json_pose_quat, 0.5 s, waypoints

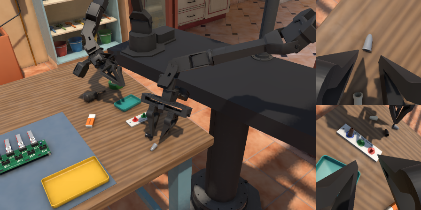R 419 -193 103, 1 76 -65, 71 46 54, 27. L 463 24 37, 45 6 -89, 21 -98 4, 27. Camera 898 479 575, -57 -59 -57, -70 71 -4
{"right": {"position": [0.419, -0.193, 0.103], "rotation": [0.156, -0.349, -0.839, -0.387], "gripper": 0.027}, "left": {"position": [0.463, 0.024, 0.037], "rotation": [0.004, -0.966, -0.109, -0.235], "gripper": 0.027}}

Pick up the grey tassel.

{"right": {"position": [0.418, -0.193, 0.103]}, "left": {"position": [0.473, 0.025, 0.015], "rotation": [0.006, -0.967, -0.103, -0.232]}}
